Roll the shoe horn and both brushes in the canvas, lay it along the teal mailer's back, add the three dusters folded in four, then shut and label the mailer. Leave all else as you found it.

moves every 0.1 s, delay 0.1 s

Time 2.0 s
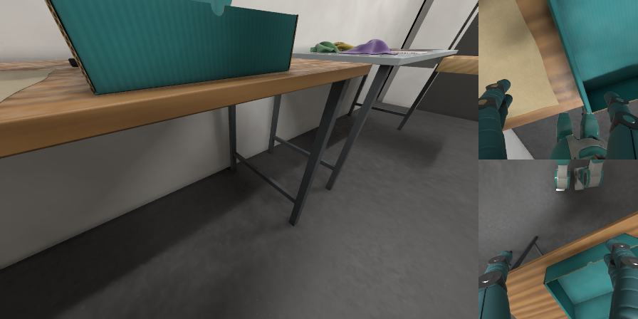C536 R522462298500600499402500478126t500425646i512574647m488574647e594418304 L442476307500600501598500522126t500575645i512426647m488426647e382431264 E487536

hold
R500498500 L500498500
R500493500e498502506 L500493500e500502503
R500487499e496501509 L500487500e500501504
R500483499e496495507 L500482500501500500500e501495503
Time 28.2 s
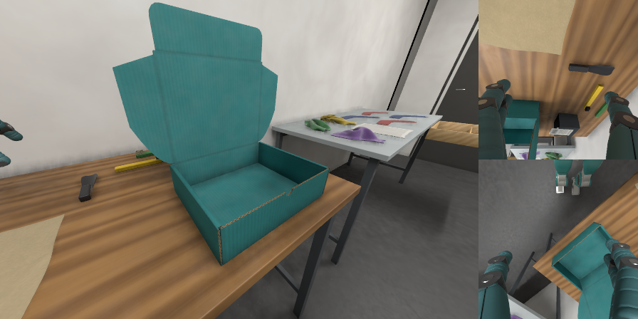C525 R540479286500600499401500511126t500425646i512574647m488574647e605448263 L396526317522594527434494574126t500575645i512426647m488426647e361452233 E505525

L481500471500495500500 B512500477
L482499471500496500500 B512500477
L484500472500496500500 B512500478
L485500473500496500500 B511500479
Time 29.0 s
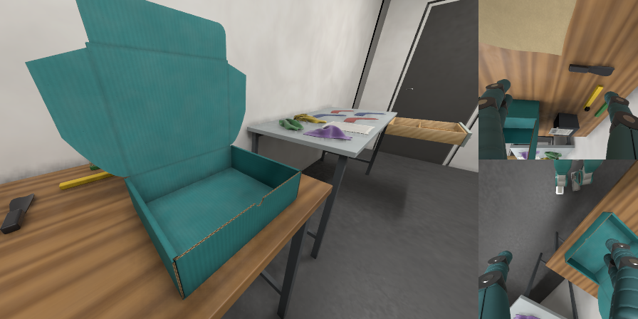C526 R538475285500600499401500510126t500425646i512574647m488574647e603444263 L380522292518594530424494565126t500575645i512426647m488426647e365431209 E505525

L490500480499497500500 B508500485
L492499482500497500500 B507500487
L493500483500498500500 B506500488
L494500485500498500500 B506500489
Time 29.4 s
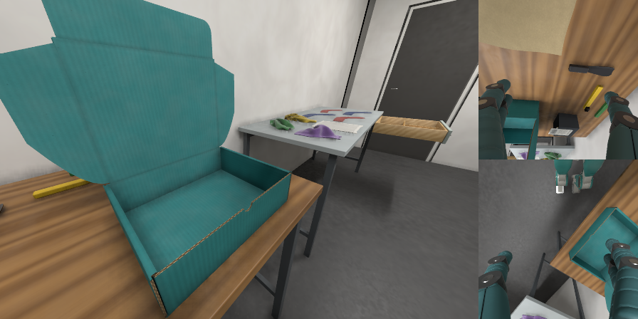C524 R542474282500600499401500510126t500425646i512574647m488574647e607444261 L380522281517594531421494562126t500575645i512426647m488426647e372427200 E505525

L494500487500498500500 B505500491
L496500491 B504500493
L497500493500499500500 B503500494
L498500494 B502500496
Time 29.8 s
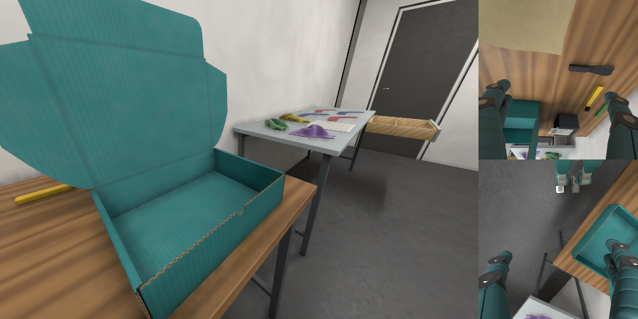C525 R541470279500600499400500510126t500425646i512574647m488574647e606440257 L377518272516594531420494559126t500575645i512426647m488426647e373422192 E505525

L499500496 B501500498
hold
hold
L500500500 E501500
E514499
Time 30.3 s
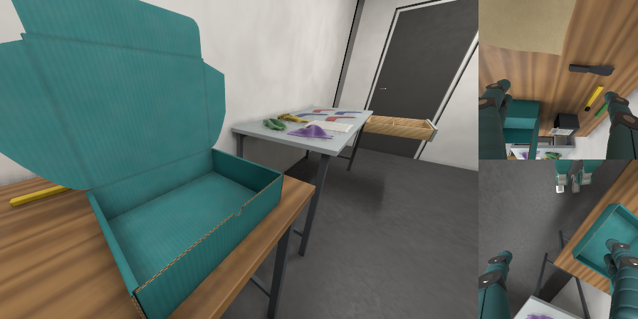C525 R541470279500600499400500509126t500425646i512574647m488574647e606440257 L376518270516594531419494559126t500575645i512426647m488426647e373422190 E505525

E541497
E574495
E602493
E616492
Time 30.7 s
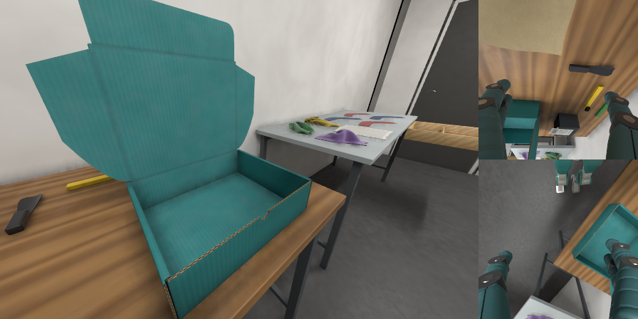C524 R548475274500600499403500523126t500425646i512574647m488574647e610445244 L384523289520594529428494570126t500575645i512426647m488426647e370427210 E516524

E612492
E590493
E556496
hold
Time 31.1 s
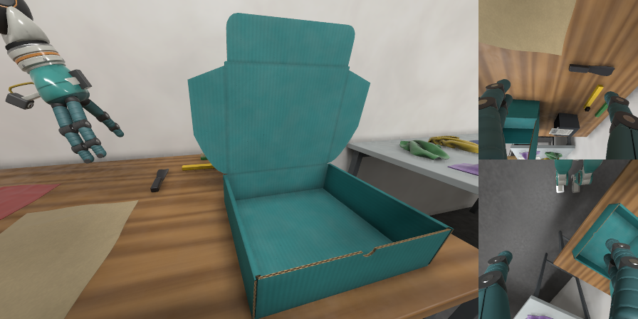C522 R564478249499600499424500565126t500425646i512574647m488574647e605447194 L424525338531594516468494595126t500575645i512426647m488426647e376429274 E544522

hold
hold
hold
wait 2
L502500505500500501500t500496500i500504500m500504500
